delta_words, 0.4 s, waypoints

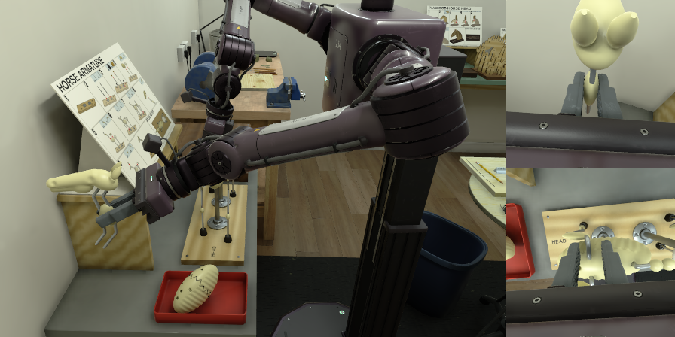R -115 477 921, -26 96 0, 2 0 100, 24. L -254 412 555, -88 41 -22, -24 0 97, 14. Base. Camera 705, 1 49 87, 100 -2 0

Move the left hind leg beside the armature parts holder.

R right 15 up 38 away 15 open 4 L right 0 close 14 B500500500
